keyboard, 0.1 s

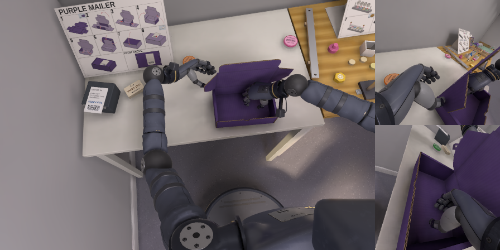R 193 934 421, 0 100 0, -93 0 37, 32, tips 16 22 125, 21 69 125, 4 70 125, -13 70 121, -27 72 109. L 15 828 488, 77 57 -29, -35 0 -94, 51, tips 12 -16 124, 21 -81 125, 4 -82 125, -13 -82 121, -27 -84 109. Base. Camera 1772, -8 94 34, 100 8 0

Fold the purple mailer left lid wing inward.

R> x15 thumb 0 1 -1 middle 1 1 -1 L> d5 r1 s6 e3 z4
